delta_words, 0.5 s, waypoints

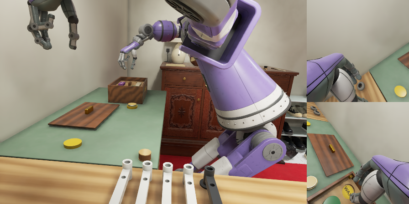R -132 117 1123, 1 100 0, -92 1 -40, 26, tips 15 26 124, 24 67 125, 6 68 125, -10 40 66. L -224 2 491, 1 100 0, 99 -1 -10, 45, tips 15 -9 125, 21 -71 127, 4 -67 126, -10 -40 66. Base. Camera 1072, 1 27 96, 100 -4 0

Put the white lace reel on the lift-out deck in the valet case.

R right 5 up 2 tipaway 0 open 1t500500501i500500500m500500500r500500500 L right 5 up 2 tipaway 0 close 1t500501500m500500500r500500500 B390497496
